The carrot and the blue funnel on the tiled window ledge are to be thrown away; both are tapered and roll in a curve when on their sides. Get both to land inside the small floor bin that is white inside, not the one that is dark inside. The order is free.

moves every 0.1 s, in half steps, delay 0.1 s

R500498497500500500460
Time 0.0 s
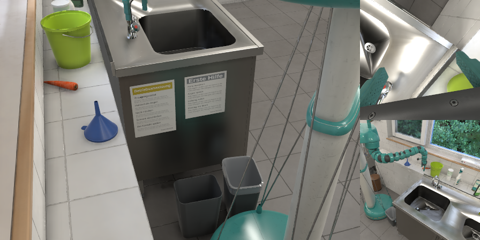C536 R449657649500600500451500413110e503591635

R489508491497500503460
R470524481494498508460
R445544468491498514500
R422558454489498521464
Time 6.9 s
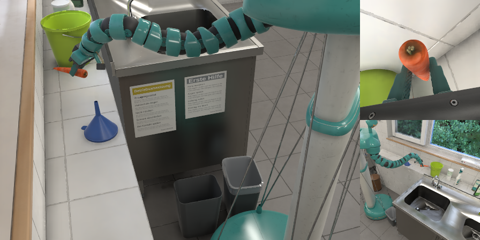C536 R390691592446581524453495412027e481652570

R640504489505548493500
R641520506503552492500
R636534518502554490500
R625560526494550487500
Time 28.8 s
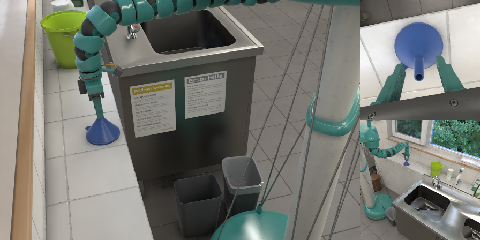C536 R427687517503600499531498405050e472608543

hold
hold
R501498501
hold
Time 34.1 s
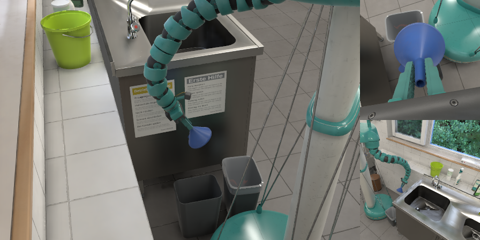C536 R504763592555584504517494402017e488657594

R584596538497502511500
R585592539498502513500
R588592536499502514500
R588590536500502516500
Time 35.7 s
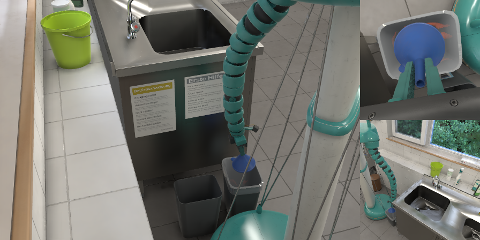C536 R564821616522597505516502401017e548702608

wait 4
R499498499
hold
hold
hold
R501502499
R501512499e499514499
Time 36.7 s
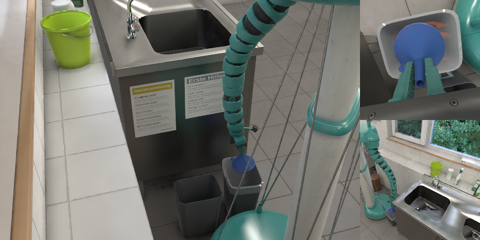C536 R564820616522597505516502401017e547702608

R501526499e496528498
R500542500e501544499
R499552499e516554497
R500552497e516554497
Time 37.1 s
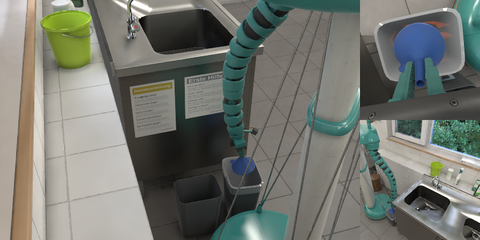C536 R564826617522597505516502401017e548708608

R501544499e504546499
R500542500e501544499
R501542499e501544499
R500542497e501544499
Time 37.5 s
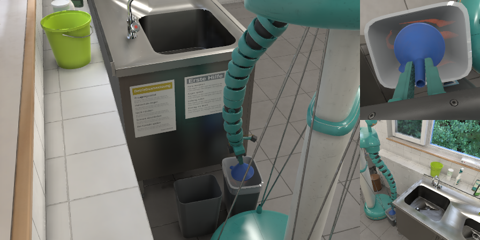C536 R564836617522597505516502401017e550718607

R500540497e499542501
R501538499e497540503
R501538499e496538504
R500530500e483532507
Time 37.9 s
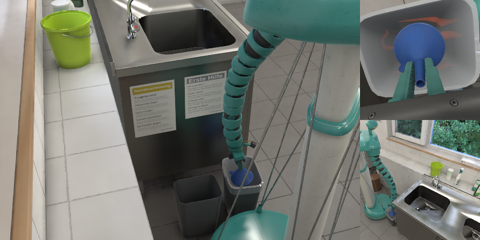C536 R564845616522597505516502401017e550727607

R500516500e481518506
Re490506504
hold
hold
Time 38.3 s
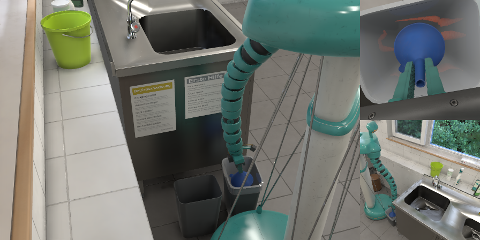C536 R564849616522597505516502401017e547731608

R499500499
hold
R499500499501500501540
R500500500500500500540
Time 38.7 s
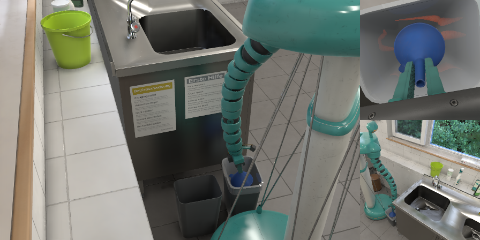C536 R564849616522597505516502401017e547731608

R500498500500500500540
R500498500500500500540
R501498499501500499540
R501498499501500499540
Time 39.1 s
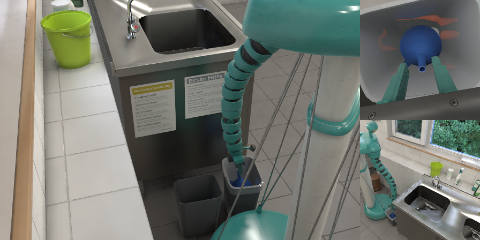C536 R564849616522597505516502401048e547731608

R500498497500500500540
R499500499500500500540
R500500500501500501526
hold
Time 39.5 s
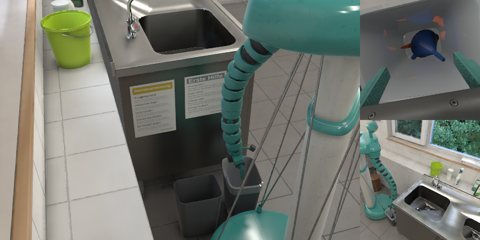C536 R564850616522597506516502401110e547731608

R501492499499500499500
R501470499495500491500
R501444499491502484500
R502416496486506469500
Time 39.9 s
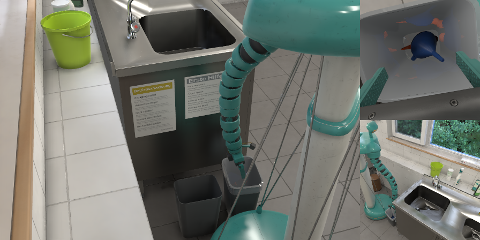C536 R564846617525597504516500401110e544729609

R501400499483508459500e433432570
R507406499481508461500e454442565
R510428505485506471500e475460547
R507460499e489480523
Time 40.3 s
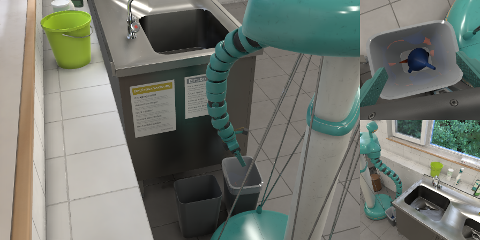C536 R564828617547588492510486402110e531717621

R504484496496500493500e499496508
hold
hold
R501500499
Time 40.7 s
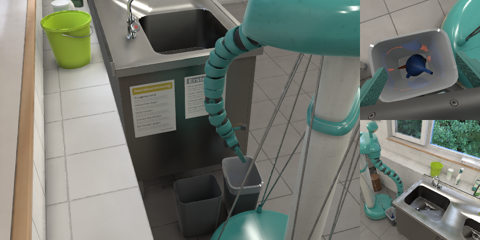C536 R565824616551585489508482402110e529714624

hold
hold
hold
hold
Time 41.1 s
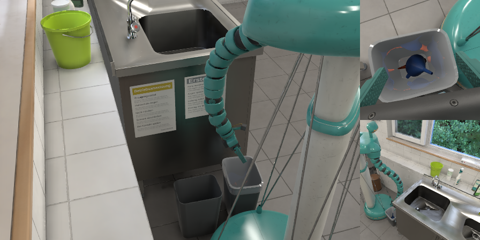C536 R565825616551585489508482402110e530714624

hold
hold
hold
hold
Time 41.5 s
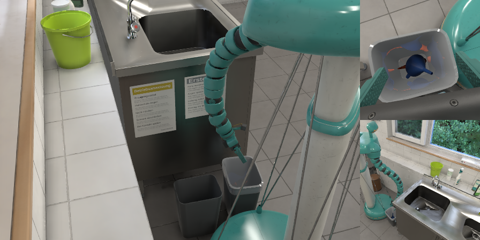C536 R565825616551585489508482402110e530714624

done
